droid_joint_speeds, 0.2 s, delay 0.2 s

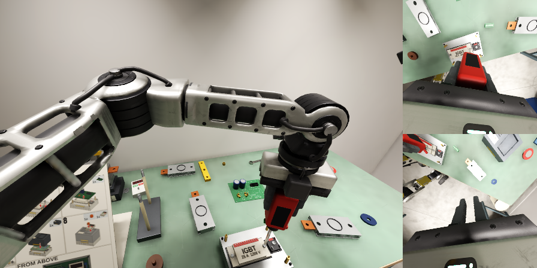R joints 127 57 -103 85 -71 109 -34, 440 -341 376, 0 1 -100, 90 -44 0, 18. L joints 103 -5 -95 83 -76 86 -99, 374 -108 219, -1 0 -100, -9 -100 0, 42. Torso joints 424. Base. Camera 129 17 523, 85 17 -50, 19 -98 0

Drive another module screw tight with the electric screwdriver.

[-0.01, -0.01, 0.00, -0.02, 0.00, 0.00, -0.01, 0.84, -0.05, -0.01, -0.04, -0.01, -0.04, -0.04, 0.00, 0.71, -0.001, 0.000, 0.000, 0.00]
